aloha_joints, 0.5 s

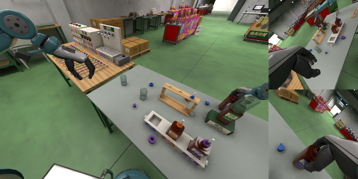R joints 67 53 -51 59 55 -56 23, 632 -519 891, 0 0 -100, 94 -33 0, 53, tips 15 12 124, 24 80 126, 6 79 125. L joints 108 78 -80 111 112 -73 -21, 440 310 1093, -1 0 -100, -57 82 0, 26, tips 15 -26 125, 23 -67 125, 6 -67 125. Torso joints 281. Base. Head 12 45. Camera 158 17 1339, 70 15 -70, 21 -98 0
[1.885, 1.364, -1.392, 1.935, 1.959, -1.274, -0.361, 0.27, 0.015, -0.026, 0.125, 0.023, -0.067, 0.125, 0.006, -0.067, 0.125, 1.166, 0.934, -0.893, 1.038, 0.953, -0.981, 0.397, 0.55, 0.015, 0.012, 0.124, 0.024, 0.080, 0.126, 0.006, 0.079, 0.125, 0.281, 0.000, 0.000, 0.000, 0.210, 0.778]

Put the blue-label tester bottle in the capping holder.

[1.885, 1.364, -1.392, 1.935, 1.960, -1.274, -0.361, 0.27, 0.015, -0.026, 0.125, 0.023, -0.067, 0.125, 0.006, -0.067, 0.125, 1.197, 0.948, -0.883, 1.066, 0.956, -1.032, 0.395, 0.37, 0.017, 0.044, 0.117, 0.023, 0.064, 0.123, 0.006, 0.063, 0.121, 0.281, 0.000, 0.000, 0.000, 0.210, 0.778]
